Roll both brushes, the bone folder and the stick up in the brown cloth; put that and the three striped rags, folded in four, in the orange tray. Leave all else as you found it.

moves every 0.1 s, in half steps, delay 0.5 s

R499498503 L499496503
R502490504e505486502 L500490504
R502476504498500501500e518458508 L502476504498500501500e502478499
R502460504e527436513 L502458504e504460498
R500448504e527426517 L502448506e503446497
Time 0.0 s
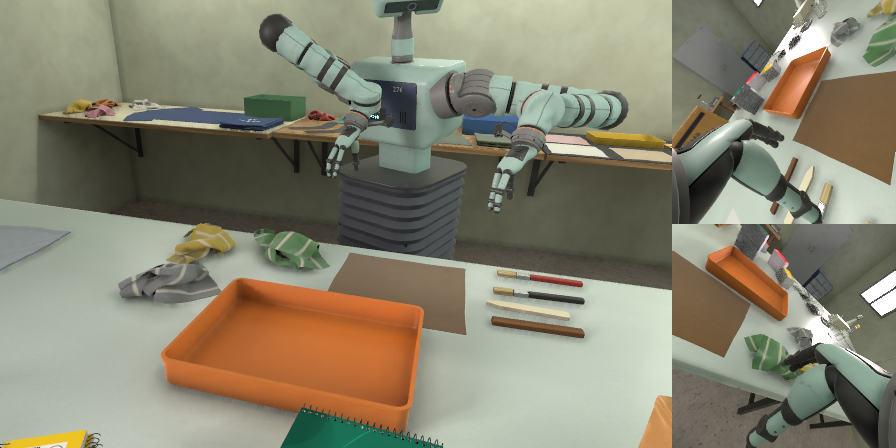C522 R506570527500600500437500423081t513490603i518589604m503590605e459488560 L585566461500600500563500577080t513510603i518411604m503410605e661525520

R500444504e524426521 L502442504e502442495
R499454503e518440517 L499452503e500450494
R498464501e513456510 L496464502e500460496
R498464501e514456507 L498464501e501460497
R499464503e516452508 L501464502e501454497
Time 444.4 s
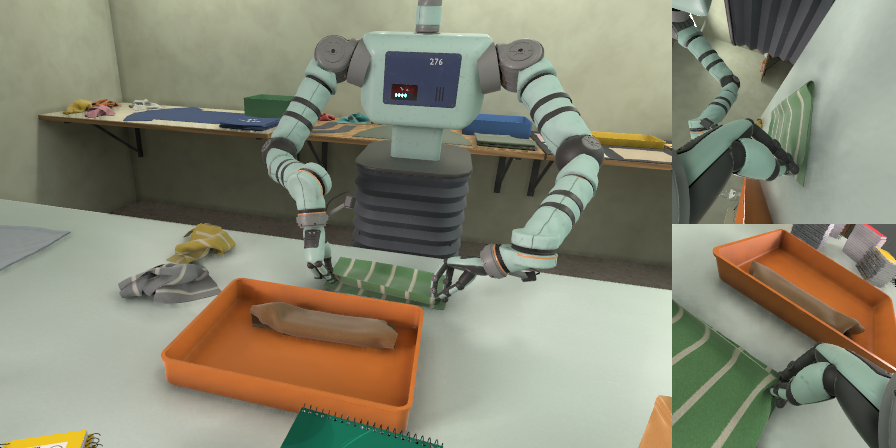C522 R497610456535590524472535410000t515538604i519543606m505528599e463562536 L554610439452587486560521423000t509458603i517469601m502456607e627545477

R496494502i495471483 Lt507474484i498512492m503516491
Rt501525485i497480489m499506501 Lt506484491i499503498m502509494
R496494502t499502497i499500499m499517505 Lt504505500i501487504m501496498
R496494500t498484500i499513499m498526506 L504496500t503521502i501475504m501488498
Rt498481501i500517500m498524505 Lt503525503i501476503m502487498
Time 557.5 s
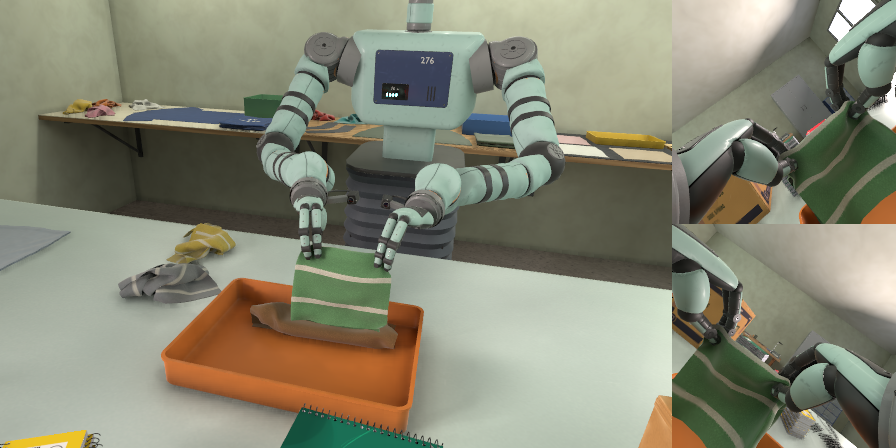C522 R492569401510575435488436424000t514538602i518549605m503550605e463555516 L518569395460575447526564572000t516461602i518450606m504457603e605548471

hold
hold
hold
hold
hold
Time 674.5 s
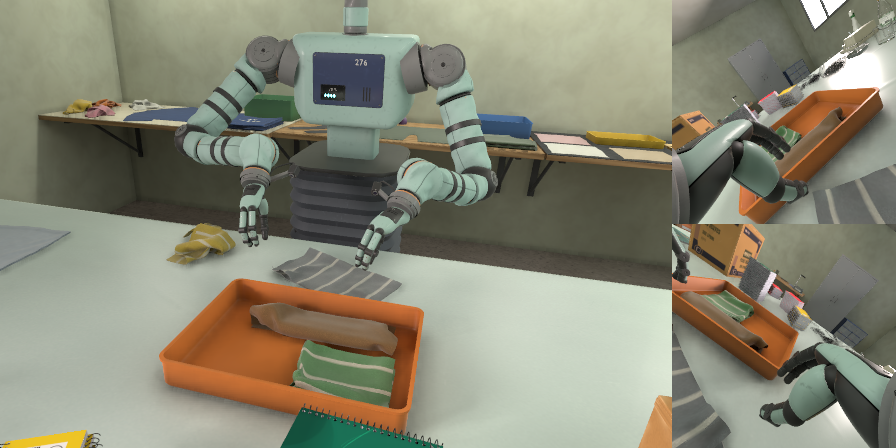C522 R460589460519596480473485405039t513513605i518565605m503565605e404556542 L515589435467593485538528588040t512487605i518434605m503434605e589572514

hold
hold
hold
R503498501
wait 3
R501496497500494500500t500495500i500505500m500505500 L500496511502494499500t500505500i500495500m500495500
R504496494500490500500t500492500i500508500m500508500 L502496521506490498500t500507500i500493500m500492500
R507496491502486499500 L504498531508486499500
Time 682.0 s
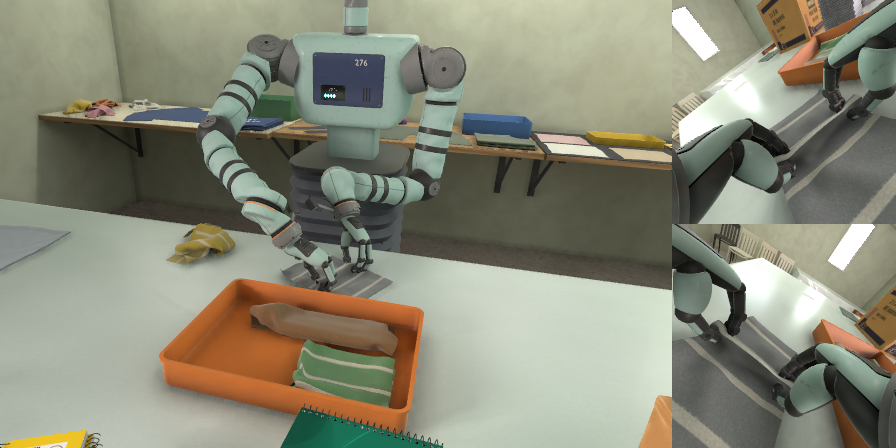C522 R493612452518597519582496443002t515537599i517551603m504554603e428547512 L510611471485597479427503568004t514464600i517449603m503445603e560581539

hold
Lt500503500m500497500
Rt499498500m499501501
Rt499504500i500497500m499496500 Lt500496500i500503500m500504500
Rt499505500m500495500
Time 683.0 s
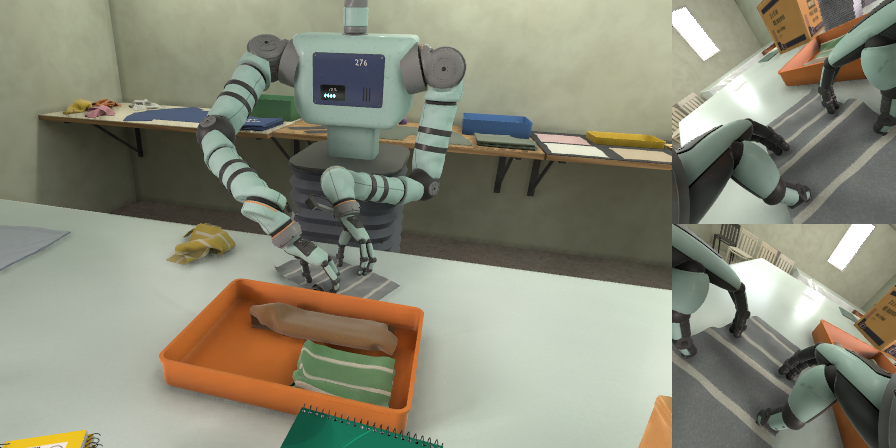C522 R493611452518597519582496443050t513508604i518568605m503572605e428546512 L510611472485597479427504568049t513492605i517432605m504428605e560581539

Rt502522493i499485496m500489498 Lt502479493i500515496m500511499
Rt500506499i500494499m500494500 Lt498520505i500485503m500498502
Rt499498502i500500501m500499501 Lt498527506i500482503m500493503
Rt498487504i501508502m500504502 Lt498527505m500492503
Rt498480504i501513502m500506502 Lt499509501i500495500m500493502
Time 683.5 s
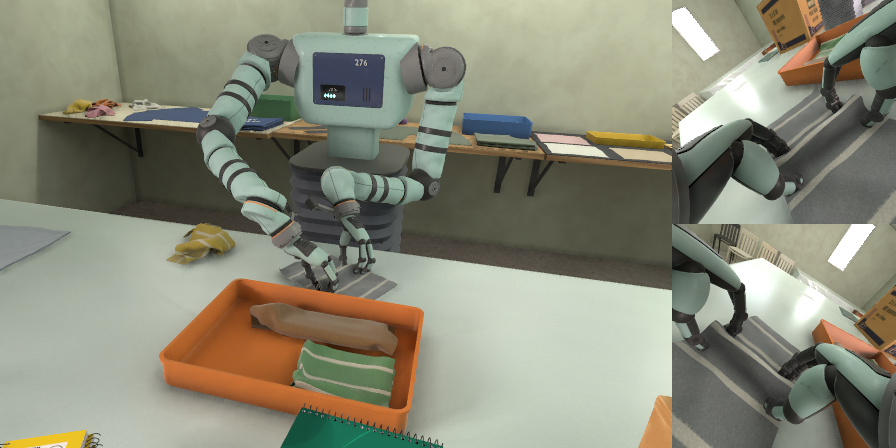C522 R493612452518597519582496443020t514527602i517555604m504565604e428546512 L510611471485597479427503568018t514472601i517447603m504436604e560581539

Rt499482503i500512502m499506502 Li500501500
Ri500507501m499506502 Lt500498500i500503500
Rt500494501m499506502 Lt500498500m499496501
Rt500496501m500506502 Lt500498500m499497501
Rt500501500i500498500m500501501 Lt500496500i500503500m499501501
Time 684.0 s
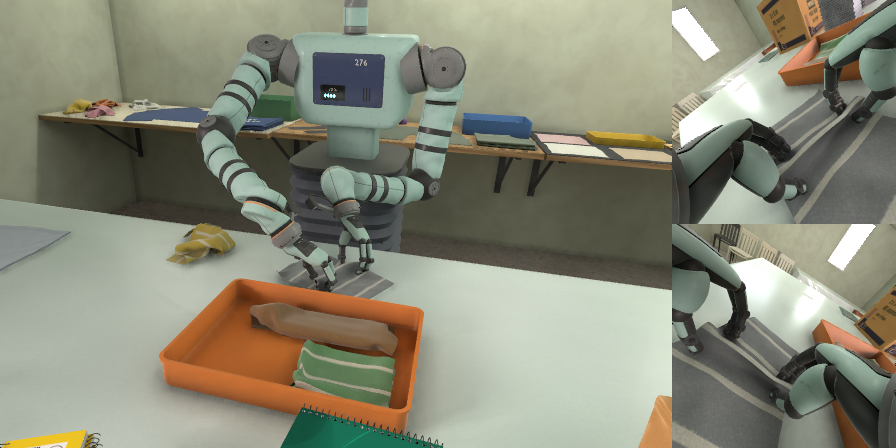C522 R493612452518597519582496443014t514530602i518554604m504558604e428546512 L509611472485597479427504568039t513488605i518434605m504438605e560581539

Rt500512498i500494499m500498500 Lt500492499i500505499m500503499
Rt501524494i500486497m500493499 Lt502478495i499514497m500508498
Rt503533488i499480494m500489497 Lt503467487i499521493m500513496
Rt503528488i499482494m500488497 Lt503469486i499521492m500513496
Rt502516493 Lt502481491i500514495m500511498
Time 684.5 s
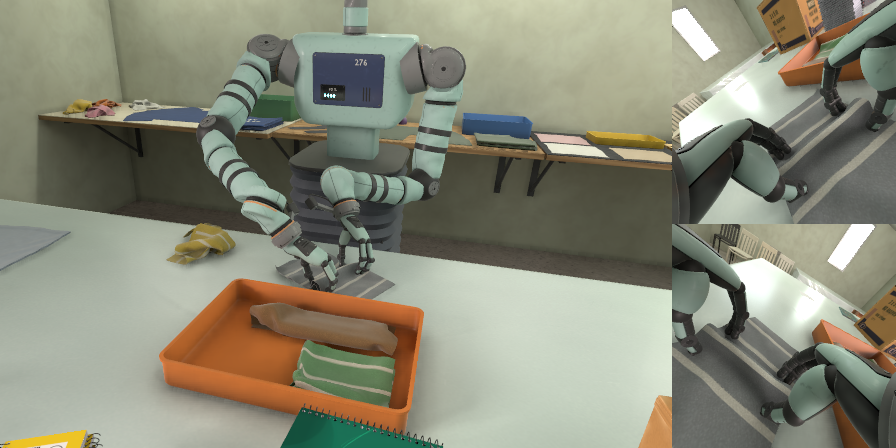C522 R493611452518597519582496443035t513515605i518563605m503563605e428546512 L509611472485597479427504568038t513486605i518437605m503435605e560581539

Rt502515493i500487495m500494499 Lt502485493
Rt502514493i500486495m500494499 Lt503483492i500516494m500506499
Rt502517491i500484494m500493498 Lt503481491i499518493m501507498
Rt503520489i499481492m501491497 Lt503479489i499520492m501508497
Rt503521488i499480492m501491497 Li499521491m501509497
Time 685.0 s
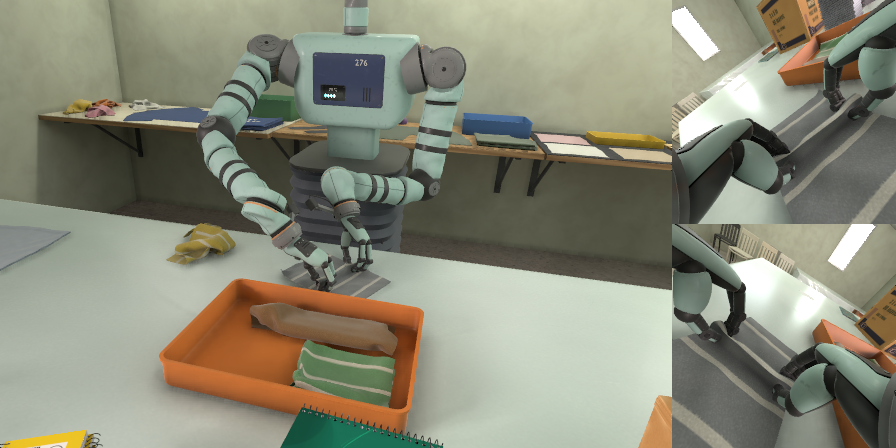C522 R493612452518597519582496443001t514538599i517551603m504552602e428547512 L510611471485597479427503568001t513463599i517450602m503448602e560581539

Rt502522487m500490496 Lt503478488i500522490m500509497
Rt501523487m500491497 Lt503477487i500523489m500510496
Ri495480491m500491497 Lt503476486
Rt502524486i496480490 Lm500510495
Ri496479489m501490496 Li498523489
Rt503525485
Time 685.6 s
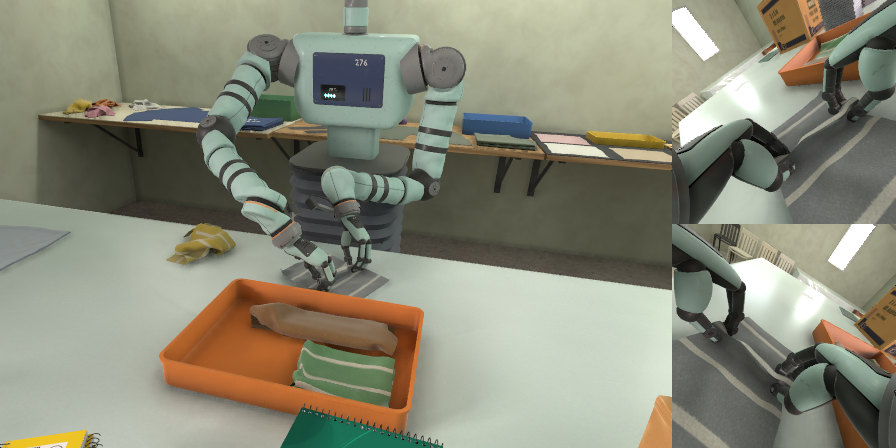C522 R493612452518597519582496443000t516538600i523549604m504550603e428546512 L510611471485597479427504568000t514462600i516450604m504451603e560581539

Ri497478489 Li498524488m500510495
Lt503475485
Lm500511495
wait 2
Lt503474485i498524488
R501498502 L501500502
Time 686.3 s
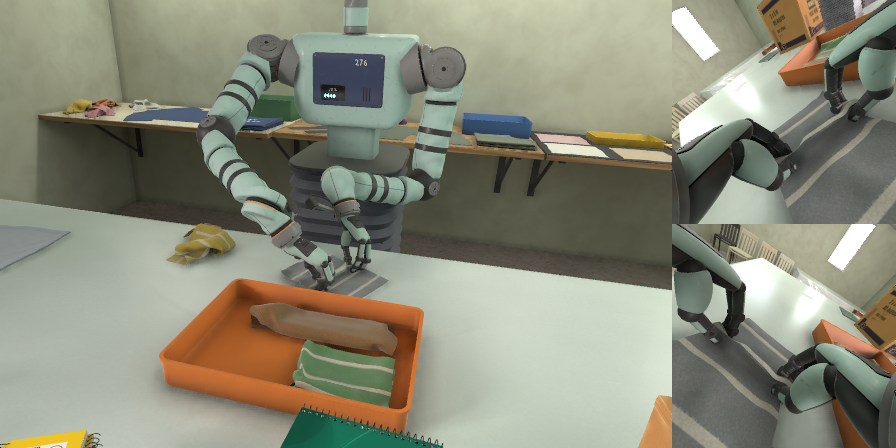C522 R493612452518597519582496443000t514538601i519549605m504548604e428546512 L510611471485597479427504568000t515463601i518451605m504452604e560581539

R501488502 L501490502502498499500
R500474500500498500500 L502478504i498525487
R500460500 L502464504t503473484m502511494e494498496
R501452502 L502454504e497498488
R501448502498502501500t503525485 L501450502500502500500e496498484
R498444501 L500446500e494498481
R494438502500506500500 L501440497499506498500e493498479
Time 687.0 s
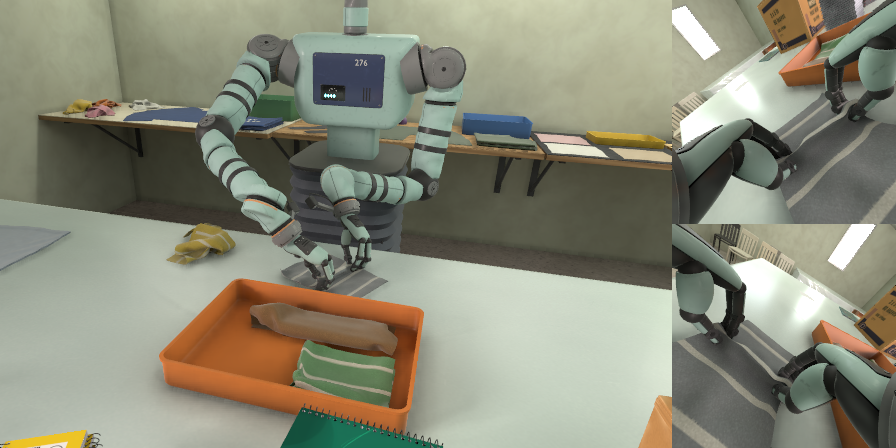C522 R493610452518597519582496443000t514538601i518549605m504548604e427546512 L510610471485597479426503568000t515463602i518451605m502453604e560581539

R493434503500510500500m500489495 L502436495499510498500e493498479
R493438503499512498500 L502438495499512498500e492496482
R493446503499514498500t504526484 L502446495497514499500e495496478
R491460504499514498500i499477488 L500460496497514499500e503498477
R488474503499514498500 L500474494499514498500
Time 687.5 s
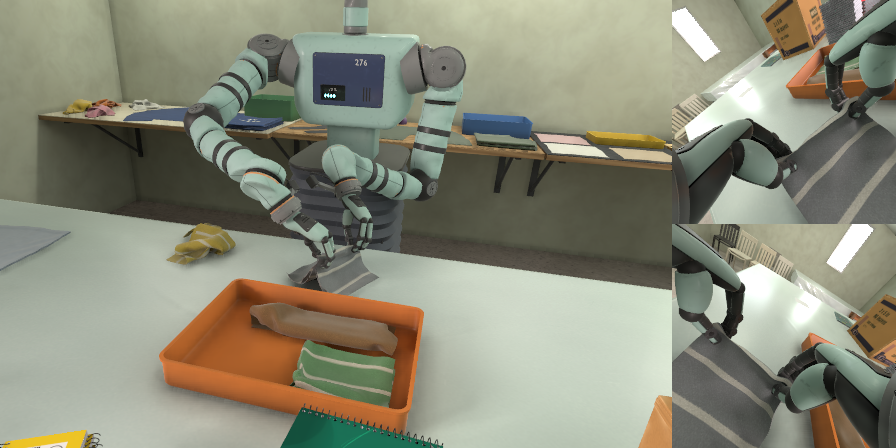C522 R493597451517597518581496442000t514538601i518550605m504548604e422540510 L510597471485597480428503569000t515462602i518451606m505453604e558580537

R486482503499516498500 L498484490499516498500
R484486504499518498500 L495488489497518499500
R482488503497520499500 L493486488497520497500
R480488504497522497500 L492488486497522499500
R477490503497524497500 L491490484497524499500
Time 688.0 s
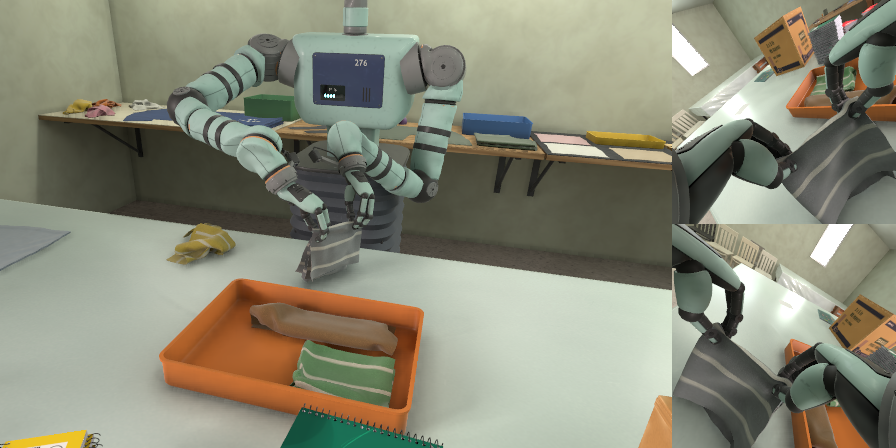C522 R491583452521597515573495432000t514539601i518550605m503548604e413531510 L510583470483597480437505577000t515462602i518450606m505453604e557580531

R477490503497524499500 L489490483497524499500e532486452
R477490503497524499500 L488490481496524500500e533482450
R477492501497524499500 L487492479496526500500e534482451
R477494501496524500500 L487494479497526499500e531480450
R477494501495524498500 L487494479497524499500
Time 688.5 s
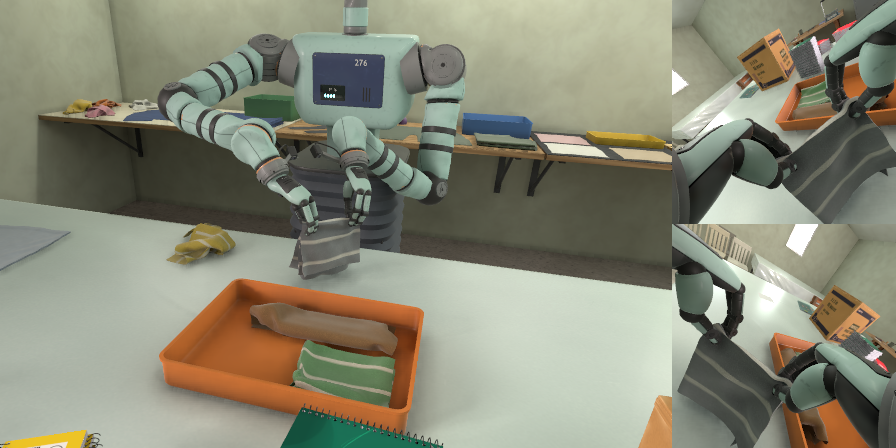C522 R485580452525596508559492420000t514539601i517550605m503548604e407529514 L508580466481597482453507588000t515462602i518450606m505453604e562579524

R478494500495524498500 L487494479496524500500
R480496499496524500500 L487496479496522500500
R482498499496522500500 L488496477496522502500
R482500499496522500500 L487498475496522502500
R481500495496522500500 L485502474496524500500
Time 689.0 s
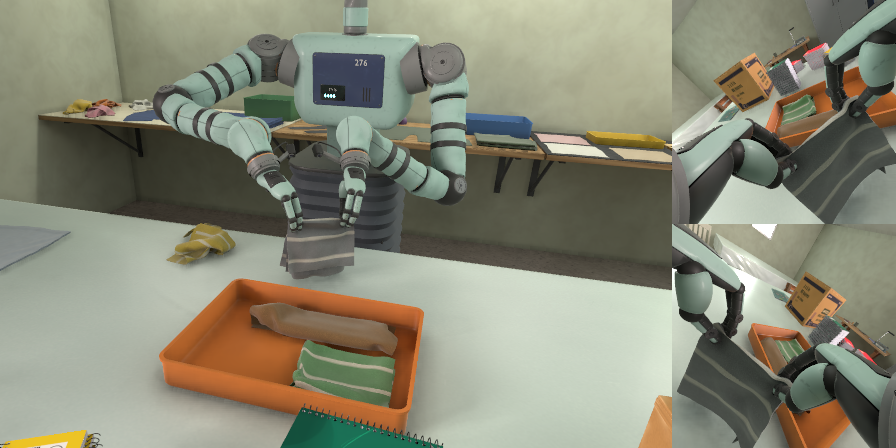C522 R479579452527596499539488409000t513539601i517550605m503548604e402531520 L504579460479596483475511596000t515462602i518450606m505453604e570574511

R482502494494524500500 L484502472496524500500e527462456
R482504492494524500500 L483504468494524502500
R482504492494524500500 L484504467494524502500
R484506492494524500500 L484504467494524502500
R484506492494522500500 L485504469494522502500
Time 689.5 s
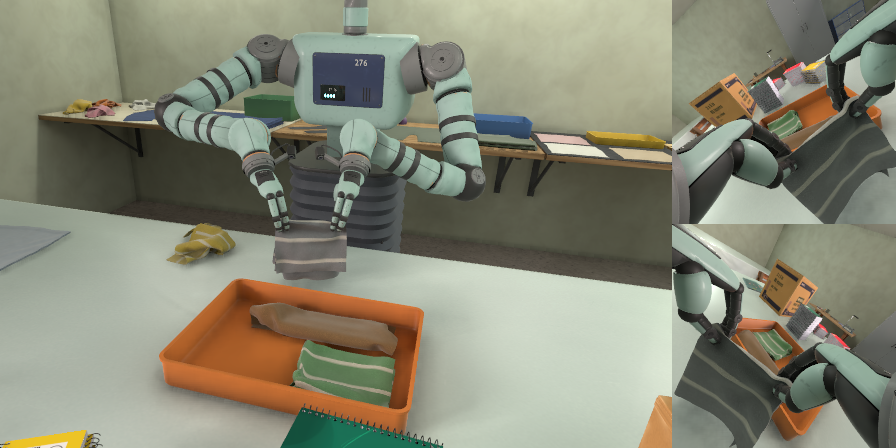C522 R473579451527596490518484403000t513539601i517550605m503548604e400536525 L499579453476596484496515599000t515462602i518450606m505453604e577567500

R486504493494520502500 L487506473494520502500
R487504495494518502500 L488504477494518502500
R491502495496514502500 L491502482496514502500
R495502498498508501500 L495502487498508501500
R496500500498504501500 L500500494498504501500
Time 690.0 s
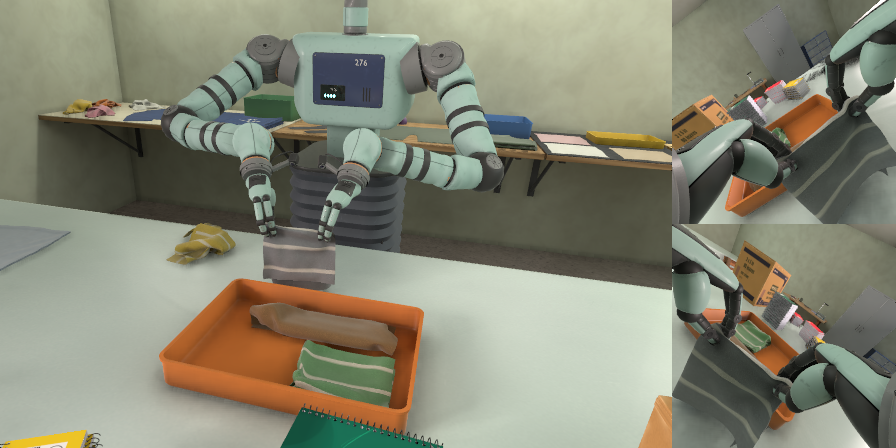C522 R468581447524595479495479402000t513539601i517550605m503548604e402543528 L494581444472595486518520596000t516462602i518450606m505453604e583558490

hold
L503498501
hold
hold
hold
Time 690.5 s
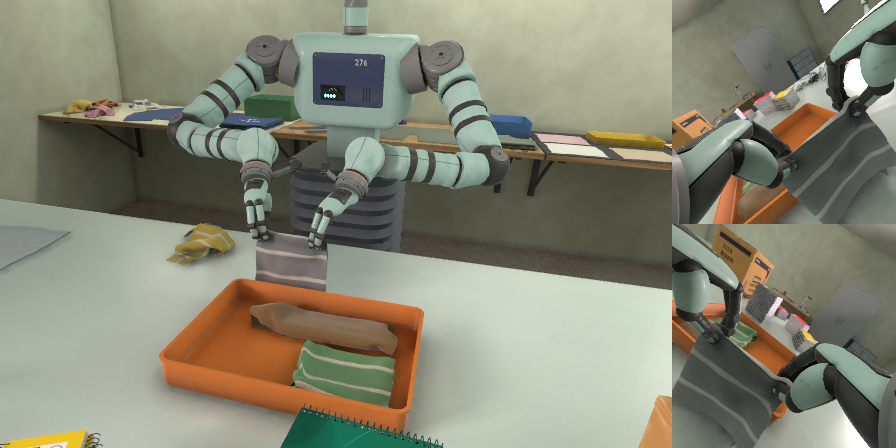C522 R465582445520594473484476404000t513539601i517550605m503548604e405548529 L491582439470594486530523593000t516462602i518450606m505453604e584554486

hold
R498500496 L500502494
R497506488 L498508484
R496510480 L495512478499500498500e491490489
R494510474499500498500 L494512474
R492508471e506490482 L494510470498500501500
R492506469e507488480 L493508468
R491504467498500501500e511490480 L493508466497500499500
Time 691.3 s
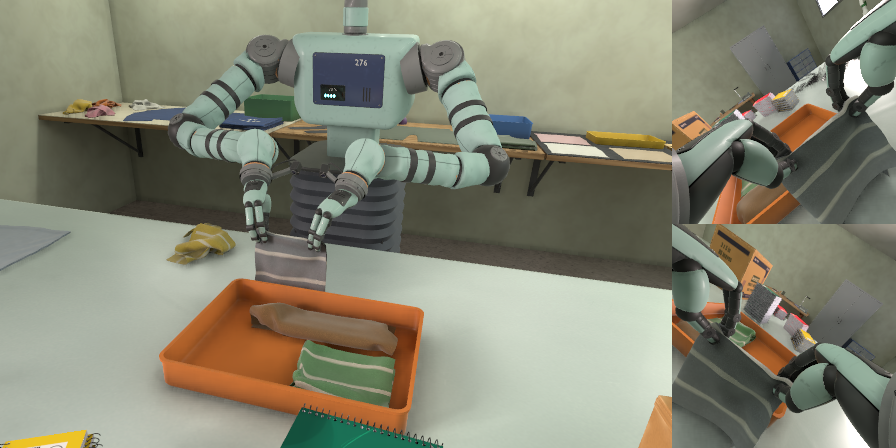C522 R465583444519594473483476404000t513539601i517550605m503548604e405548529 L491583438469594486530524592000t516462602i518450606m505453604e583553486

R490504465 L491506463
R489504463496500502500 L490504461496500502500
R488504461 L490504461
R490504461496500502500 L491506463496498502500
R491504463496500502500 L494506464496498502500
